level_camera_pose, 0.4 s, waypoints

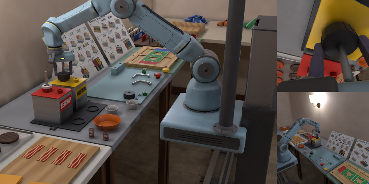R -356 532 1527, 0 100 0, 97 0 25, 52. Base. Camera 688, 0 38 93, 100 1 0
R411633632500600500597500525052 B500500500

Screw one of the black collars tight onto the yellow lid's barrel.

R412634638500600500578500438048
